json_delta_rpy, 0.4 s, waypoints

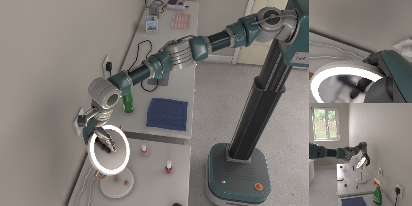R 500 -691 235, 26 39 -88, -17 -88 -44, 69, tips 15 6 124, 21 89 126, 4 90 126, -12 88 123, -28 87 109. Camera 939 -454 932, -69 -10 -71, -15 99 0

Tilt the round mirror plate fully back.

{"arm": {"position": {"x": 1.1, "y": 10.6, "z": 94.5}, "rotation": {"roll": -14.1, "pitch": 6.4, "yaw": 0.0}, "grip": 1.00, "thumb": {"thumb_x": -0.2, "thumb_y": -18.2, "thumb_z": -1.1}, "index": {"index_x": -0.1, "index_y": 16.3, "index_z": -1.8}, "middle": {"middle_x": -0.2, "middle_y": 16.6, "middle_z": -0.1}, "ring": {"ring_x": 0.1, "ring_y": 18.2, "ring_z": -1.0}, "little": {"little_x": 0.3, "little_y": 16.7, "little_z": -7.1}}}
